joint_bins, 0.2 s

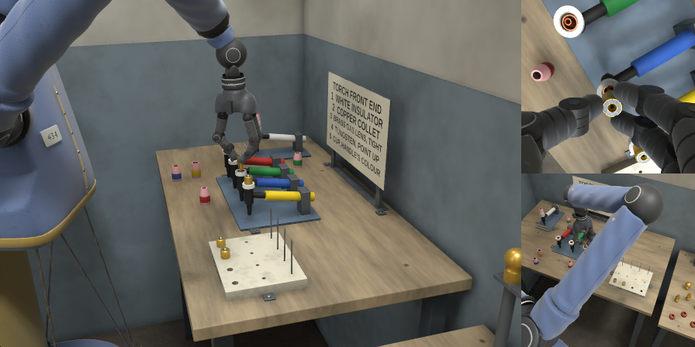R joints 133 14 -117 119 -57 28 -153, 607 45 158, 3 0 -100, 97 -25 3, 7, tips 0 -15 176, 15 14 178, -15 14 178. Torso joints 537. Base. Camera 731 -1221 611, -5 93 -37, 100 4 -2

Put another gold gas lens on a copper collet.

125 127 127 129 129 124 129 0 128 128 128 128 128 128 128 128 128 128 128 128 128
